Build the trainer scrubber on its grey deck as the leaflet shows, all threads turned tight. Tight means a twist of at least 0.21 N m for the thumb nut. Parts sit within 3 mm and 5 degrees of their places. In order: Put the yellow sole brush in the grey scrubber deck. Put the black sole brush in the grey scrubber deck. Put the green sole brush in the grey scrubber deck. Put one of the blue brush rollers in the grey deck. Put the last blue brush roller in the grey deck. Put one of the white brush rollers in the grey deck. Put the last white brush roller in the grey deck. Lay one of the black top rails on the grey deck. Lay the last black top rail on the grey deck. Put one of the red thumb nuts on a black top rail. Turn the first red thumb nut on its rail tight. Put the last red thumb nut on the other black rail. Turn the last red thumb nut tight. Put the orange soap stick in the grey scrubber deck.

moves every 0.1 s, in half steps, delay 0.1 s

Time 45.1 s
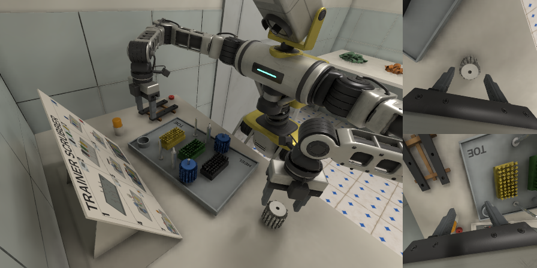C538 R457604408500600500575500433068e464549480 L558611322500600500599500483068e626556299

hold
R500500500 L500526500
L500550500
L500554500
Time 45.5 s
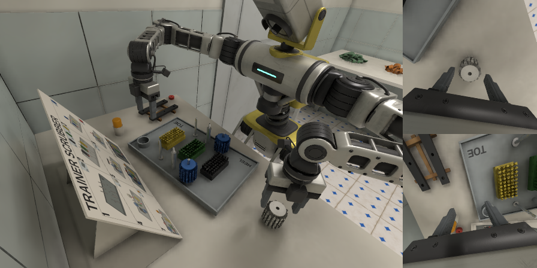C538 R457604408500600500575500433068e464549479 L558615322500600500599500483068e626557299

L498546499
L500528500
L500508500500500500460
L500500500500500500460
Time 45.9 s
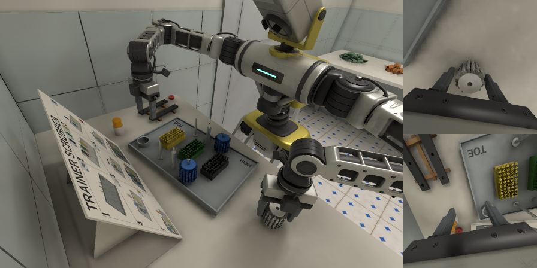C538 R457604408500600500575500433068e464549479 L557623322500600500599500483068e625559299

L500500500500500500460
L500500500500500500490
L500496500500500500490
L499474502500500500490
L496450505
